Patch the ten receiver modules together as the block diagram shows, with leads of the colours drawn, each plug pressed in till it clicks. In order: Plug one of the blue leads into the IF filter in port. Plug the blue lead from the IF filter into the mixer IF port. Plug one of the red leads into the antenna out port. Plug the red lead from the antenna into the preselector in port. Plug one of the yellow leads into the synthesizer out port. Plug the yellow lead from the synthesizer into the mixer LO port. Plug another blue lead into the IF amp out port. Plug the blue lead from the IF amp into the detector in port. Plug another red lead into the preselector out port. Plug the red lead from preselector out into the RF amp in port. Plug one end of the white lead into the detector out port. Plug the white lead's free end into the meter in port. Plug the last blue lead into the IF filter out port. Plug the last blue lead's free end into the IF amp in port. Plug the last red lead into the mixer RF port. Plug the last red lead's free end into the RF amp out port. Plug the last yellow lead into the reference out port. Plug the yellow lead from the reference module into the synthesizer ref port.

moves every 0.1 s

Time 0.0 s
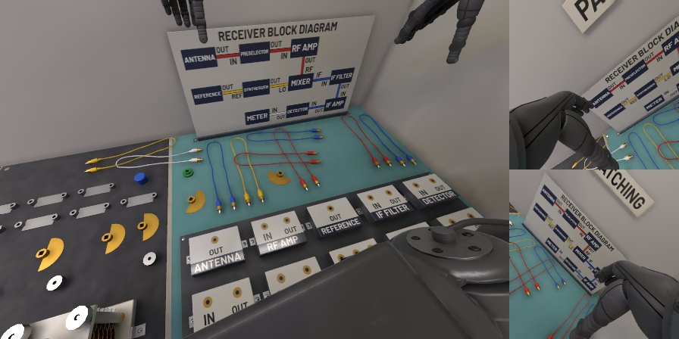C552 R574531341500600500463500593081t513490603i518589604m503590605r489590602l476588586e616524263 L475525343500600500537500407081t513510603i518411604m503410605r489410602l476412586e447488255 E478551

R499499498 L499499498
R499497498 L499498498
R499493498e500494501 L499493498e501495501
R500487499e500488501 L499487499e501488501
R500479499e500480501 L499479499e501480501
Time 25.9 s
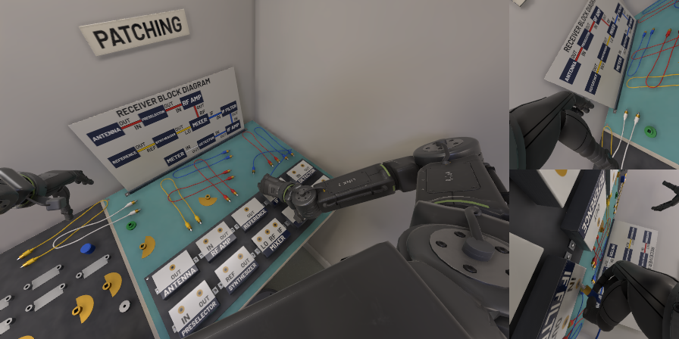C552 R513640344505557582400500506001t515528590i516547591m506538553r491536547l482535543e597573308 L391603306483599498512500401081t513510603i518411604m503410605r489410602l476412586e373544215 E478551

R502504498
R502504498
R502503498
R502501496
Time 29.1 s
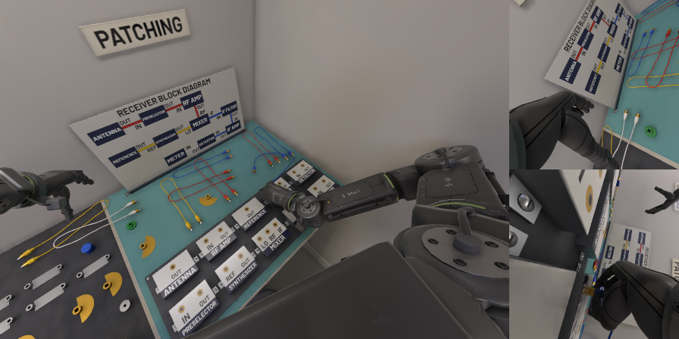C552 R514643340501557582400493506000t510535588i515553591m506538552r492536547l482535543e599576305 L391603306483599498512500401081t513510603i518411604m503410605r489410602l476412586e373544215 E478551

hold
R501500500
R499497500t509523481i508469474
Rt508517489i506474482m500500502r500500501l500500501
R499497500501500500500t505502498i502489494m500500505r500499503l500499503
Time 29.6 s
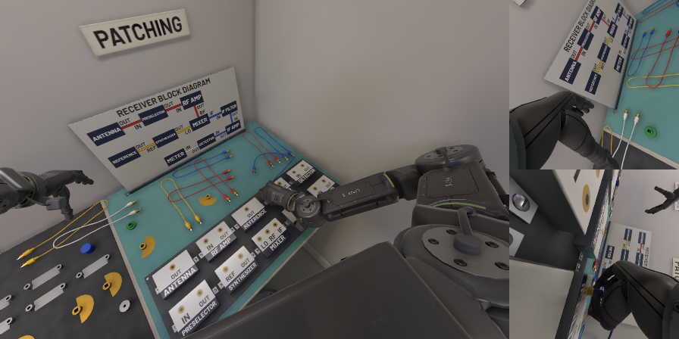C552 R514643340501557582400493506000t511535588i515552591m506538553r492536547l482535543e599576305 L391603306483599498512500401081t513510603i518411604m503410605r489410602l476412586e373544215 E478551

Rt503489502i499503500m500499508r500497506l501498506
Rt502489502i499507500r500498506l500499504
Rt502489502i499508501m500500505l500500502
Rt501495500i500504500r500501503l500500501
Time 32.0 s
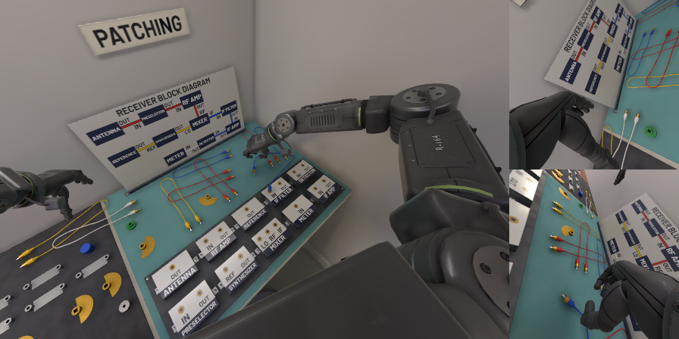C552 R501631366500598517400500501012t514522591i514557592m505536562r492533556l482533550e579555323 L391602306483599498512500401081t513510603i518411604m503410605r489410602l476412586e373544215 E478551

R492544513482499500500
R496535505489499500500
R499524501
R501514499
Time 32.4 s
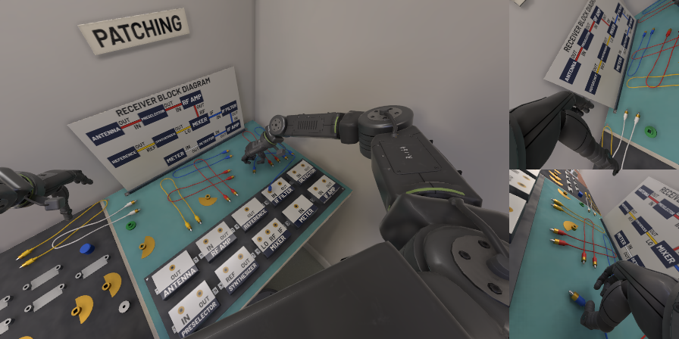C552 R499644369500600500400500499012t514522591i514557592m505536562r492533556l482533550e569567325 L391602306483599498512500401081t513510603i518411604m503410605r489410602l476412586e373544214 E478551

R501507498
hold
hold
hold
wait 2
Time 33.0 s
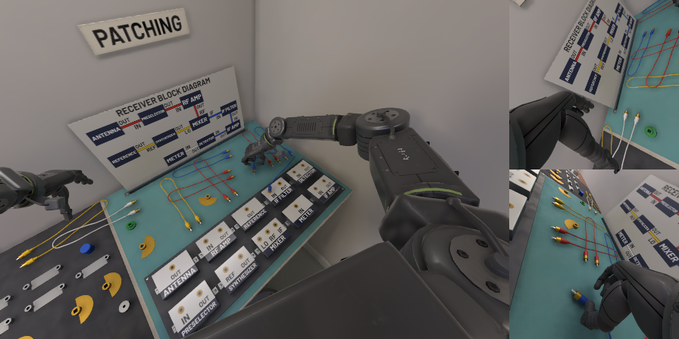C552 R499646369500600500400500500012t514522591i514557592m505536562r492533556l482533550e568568325 L391602306483599498512500401081t513510603i518411604m503410605r489410602l476412586e373544214 E478551

hold
hold
R501499498
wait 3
R501504499
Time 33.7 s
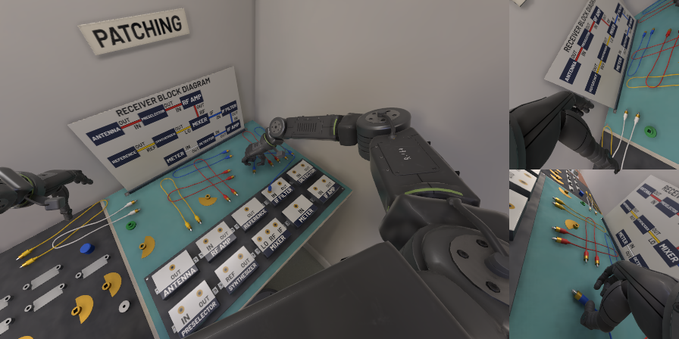C552 R499645369500600500400500500012t514522591i514557592m505536562r492533556l482533550e569568325 L391602306483599498512500401081t513510603i518411604m503410605r489410602l476412586e373544214 E478551

R500509500
R500513500e492508500
R500513500500500501500e492508500
R500512499
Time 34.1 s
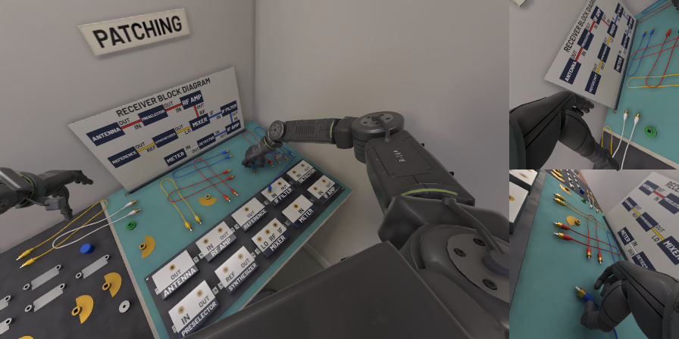C552 R499649369500600500400500500012t514522591i514557592m505536562r492533556l482533550e567570325 L391602306483599498512500401081t513510603i518411604m503410605r489410602l476412586e373544214 E478551

R501510499
R501508498
R501505499
hold
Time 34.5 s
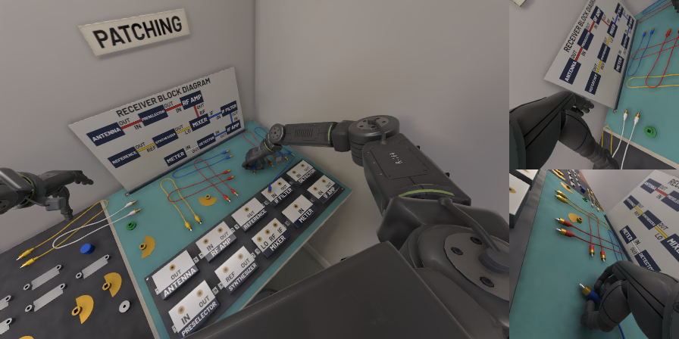C552 R499653369500600500400500499012t514522591i514557592m505536562r492533556l482533550e566572324 L391603306483599498512500401081t513510603i518411604m503410605r489410602l476412586e373544214 E478551

hold
hold
Rt500502500i500497500
Rt500505500i500495500
Ri501495500
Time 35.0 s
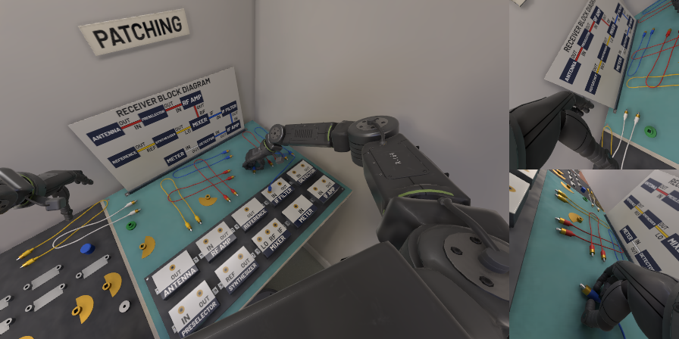C552 R499653369500600500400500499007t515525591i515554592m505536562r492533556l482533550e566573324 L391603306483599498512500401081t513510603i518411604m503410605r489410602l476412586e373544214 E478551

Ri501495500
Ri501495500
Rt500501500i500495500
Rt500502500
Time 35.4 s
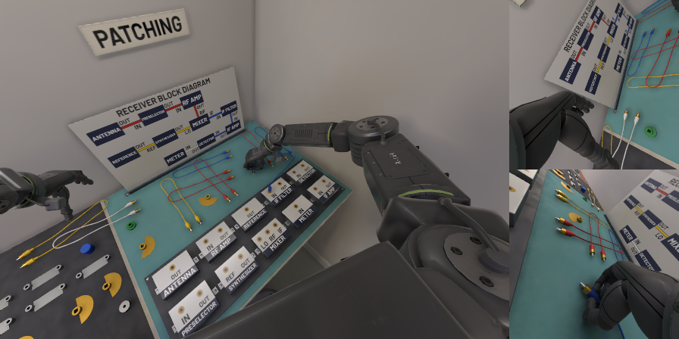C552 R499653369500600500400500499003t514527591i515549592m505536562r492533556l482533550e566573324 L391603306483599498512500401081t513510603i518411604m503410605r489410602l476412586e373544214 E478551

Rt501503497i501495497r500500499
Rt502514491i503486490m500500498r500500498l500500498
Rt503522484i505479482m500500497r500500497
Rt503523484i505479482l500500498
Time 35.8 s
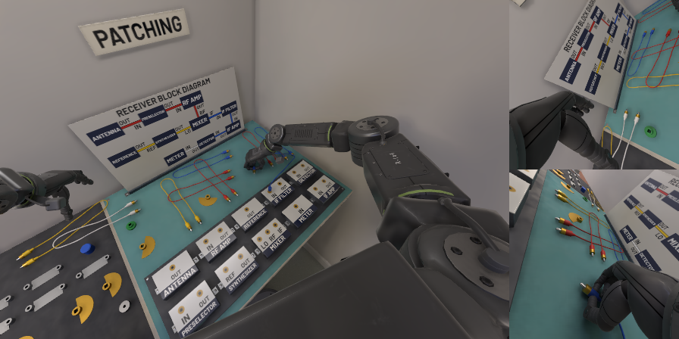C552 R499653369500600500400500500000t514530588i516547590m505536560r492533553l482533548e566573324 L391603306483599498512500401081t513510603i518411604m503410605r489410602l476412586e373544214 E478551

Rt504523485i505478482m500500497r500500498l501500498
Rt504523486r500500498
Rt504522486m500500497r500500498l500500498
Rr500500498l500500498
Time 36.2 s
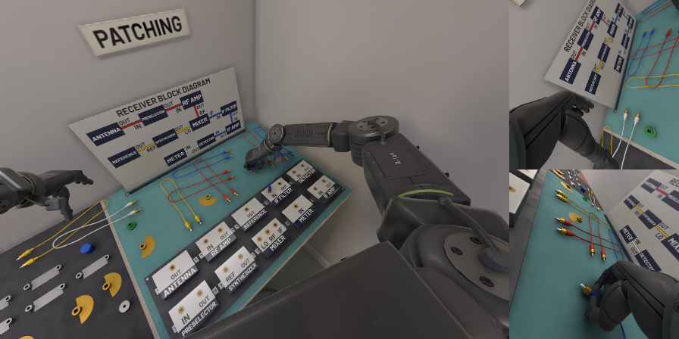C552 R499653369500600500400500499000t514530589i516547591m505536557r492533551l482533546e566573324 L391603306483599498512500401081t513510603i518411604m503410605r489410602l476412586e373544214 E478551

Rm500500497r500500498
hold
R500497499t504519489i505479485m500500498r500501498l500501498
R501493499t504517491i504481487m500501498
R501485497502498500500t504515492i504483488
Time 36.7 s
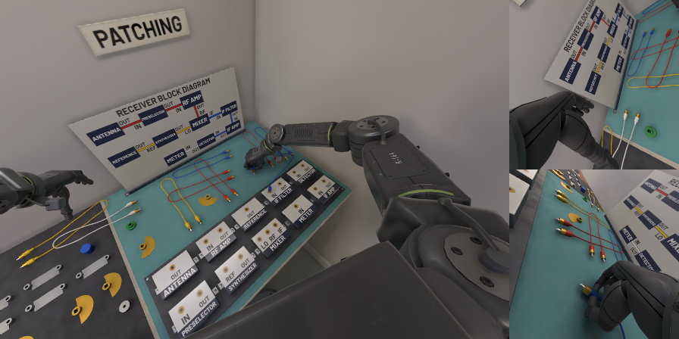C552 R499652369500600500400500499000t514530589i515547592m505537553r492534549l482534544e566572324 L391603306483599498512500401081t513510603i518411604m503410605r489410602l476412586e373544214 E478551

R502475494504496500500t503514492i504484488m500501499r500501499l500501499
R502463487508491500500t502514493i503485489
R504452480512485501500t502513494i503485490e528466496
R506444470517479502500r499501499
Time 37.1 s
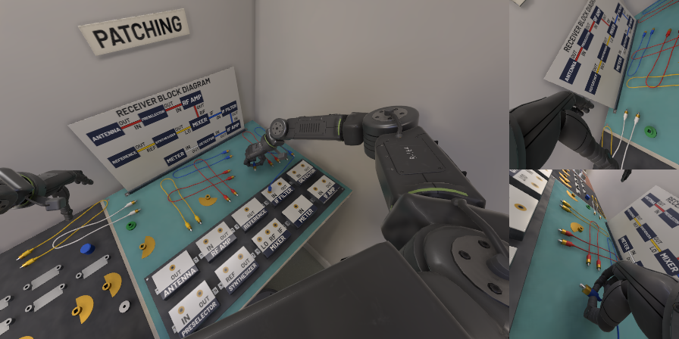C552 R499642366499600508400500491000t514529589i516547591m505538552r492535548l482535543e573565324 L391603306483599498512500401081t513510603i518411604m503410605r489410602l476412586e373544214 E478551

R508440461521473504500t503512494i503486490
R511444451524469507500i503486491
R513453443525467510500r500501500
R515467435524466512500i503487491
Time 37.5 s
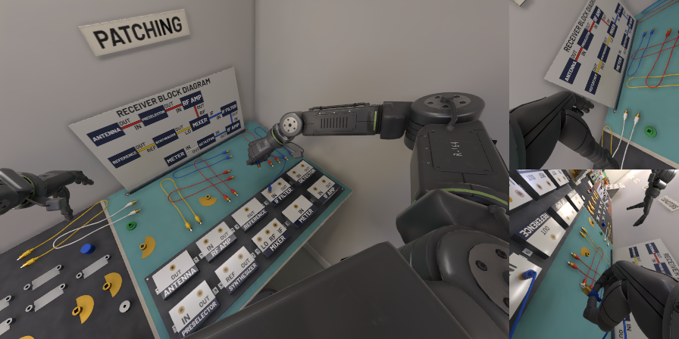C552 R502624353487594531408500460001t515529589i515547591m505538552r491536547l482535543e589556317 L391603306483599498512500401081t513510603i518411604m503410605r489410602l476412586e373544215 E478551

R516481429523466515500e549503461
R518494424521466517500
R518505423520466519500
R517515427518467520500
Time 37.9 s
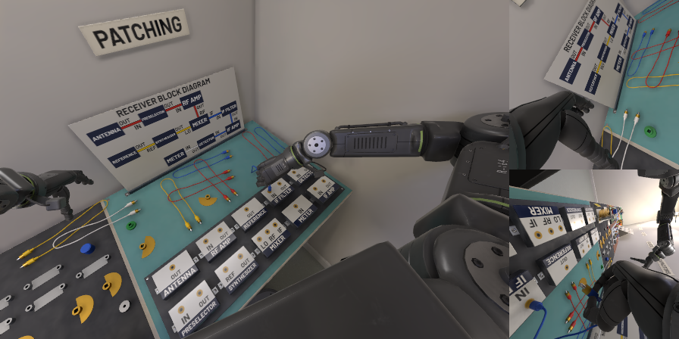C552 R506619330456579543430500429001t515529589i515547591m505538552r492536547l482535543e605558303 L391603306483599498512500401081t513510603i518411604m503410605r489410602l476412586e373544215 E478551

R516524435515470520500
R513530448511475517500
R510533462508481514500t502512495
R506529476505487509500
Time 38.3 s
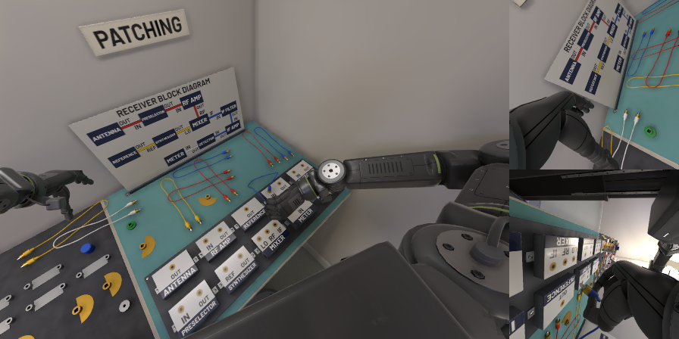C552 R510627312430561536454501411001t515529589i516547591m505538552r492536547l482535543e610562296 L391603306483599498512500401081t513510603i518411604m503410605r489410602l476412586e373544215 E478551

R503522486
R502514493501496502500
R501508497e499507500
hold
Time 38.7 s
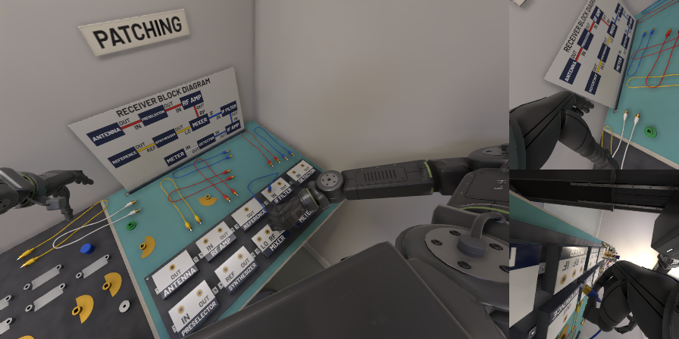C552 R510633308425557533460501408001t515529590i516547591m505538552r492536547l482535543e609565296 L391603306483599498512500401081t513510603i518411604m503410605r489410602l476412586e373544215 E478551

hold
hold
hold
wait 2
R497506499
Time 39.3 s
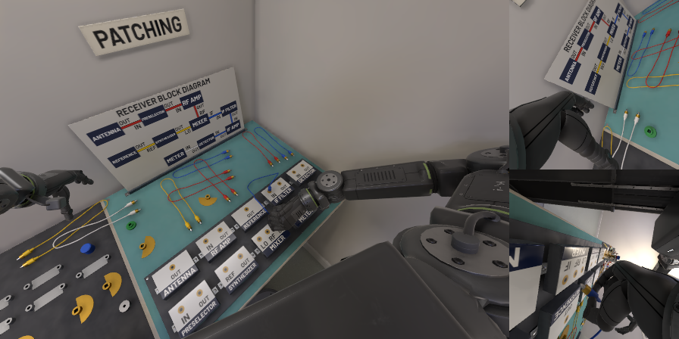C552 R510634308425557533461500408001t515529590i516547591m505538552r492536547l482535543e610566296 L391603306483599498512500401081t513510603i518411604m503410605r489410602l476412586e373544215 E478551

R494512500e493513505
R494515500e494516503
R498514499e496513501
R501510498e498507500
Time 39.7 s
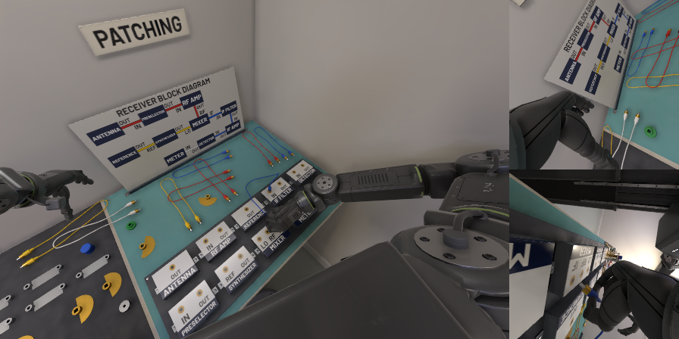C552 R509638308425557532461500408001t515529590i516547591m505538552r492536547l482535543e608570296 L391602306483599498512500401081t513510603i518411604m503410605r489410602l476412586e373544215 E478551

R503507498e499505499
R503505499e500504498
R502504500e500505498
R502503501e500506497
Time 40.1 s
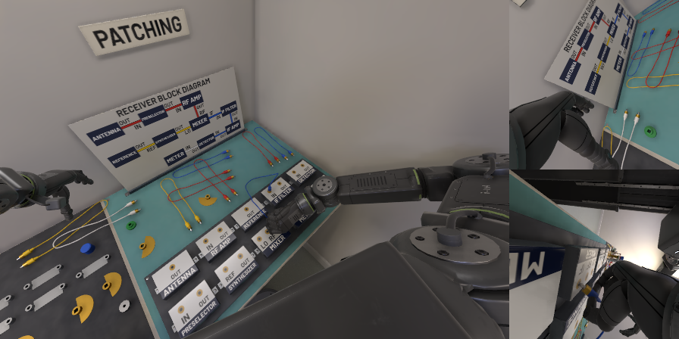C552 R509640308425557532461500408001t515529590i516547591m505538552r492536547l482535543e608572296 L391602306483599498512500401081t513510603i518411604m503410605r489410602l476412586e373544215 E478551

R502503501e500504498
R504501499e501502497
R505499498e503501495
R507499497e504499495
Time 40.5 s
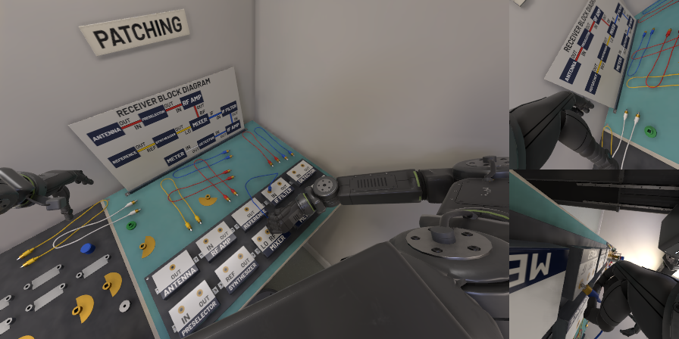C552 R510640308425557532461501408001t514529590i516547591m505538552r492536547l482535543e609572295 L391603306483599498512500401081t513510603i518411604m503410605r489410602l476412586e373544215 E478551

R509499497
R509500497
R510500497
R509501497
